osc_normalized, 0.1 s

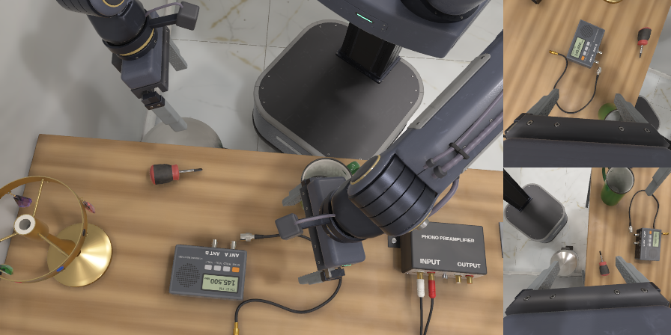R 590 -43 170, -13 32 -94, 72 68 13, 107. L 642 240 131, 22 -25 -94, -64 -77 5, 106. Camera 803 275 815, -28 -22 -94, -64 77 1

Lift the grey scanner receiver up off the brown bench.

[0.049, 0.020, -0.009, 0.036, 0.034, -0.105, -0.95, 0.110, -0.061, -0.050, -0.011, -0.036, -0.082, -0.87]
